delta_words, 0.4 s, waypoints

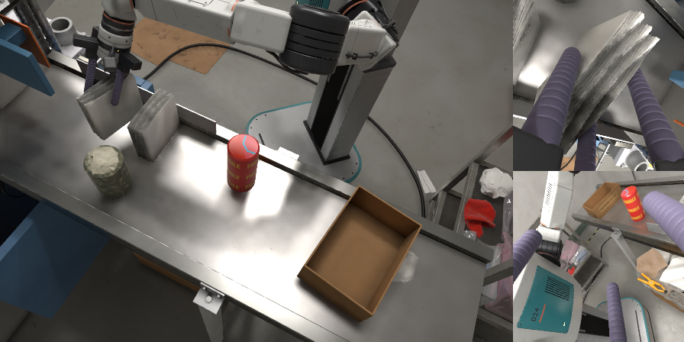R -115 495 926, 44 24 -87, -83 -25 -49, 116. L -305 712 594, -33 87 -37, -87 -43 -24, 55. Camera 1803, 6 87 49, 100 -7 0

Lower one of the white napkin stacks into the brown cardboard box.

R right 0 tipaway 0 L right 12 up 131 near 50 tipaway 0 close 6
